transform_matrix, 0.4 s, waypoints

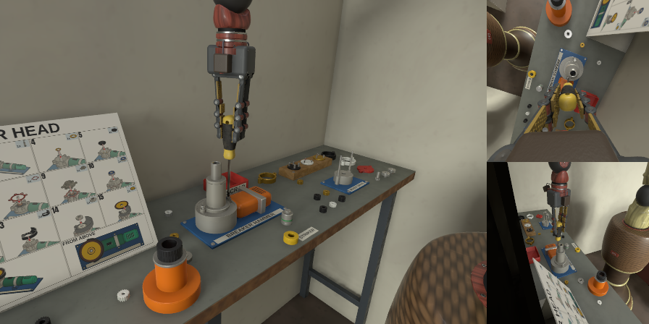R 585 -146 232, 0 1 -100, 99 13 0, 31. Camera 212 401 411, 49 -80 -36, -85 -53 3
matrix: -0.127 0.992 -0.002 0.585 0.992 0.127 0.009 -0.146 0.009 -0.001 -1.000 0.232; gripper: 0.031

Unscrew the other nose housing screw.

matrix: -0.653 0.757 0.004 0.585 0.757 0.653 0.003 -0.146 0.000 0.006 -1.000 0.230; gripper: 0.022
